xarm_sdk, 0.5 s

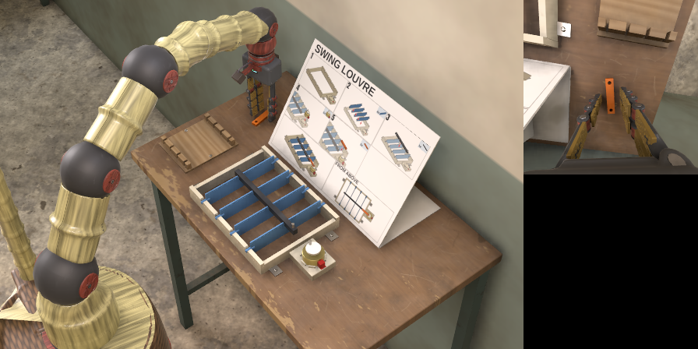R 669 355 24, 0 0 -100, -33 94 0, 38. Base. Camera -43 -1093 1551, 29 61 -74, 88 -47 -4
arm.set_servo_cartesian([669.3, 354.7, 24.3, 179.8, -0.2, -160.5])
arm.set_gripper_position(245)
base.move(0.0, 0.0, 0.0)

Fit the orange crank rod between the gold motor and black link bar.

arm.set_servo_cartesian([669.2, 354.7, 22.4, 179.8, -0.1, -160.5])
arm.set_gripper_position(44)
base.move(-0.2, -0.2, 0.0)
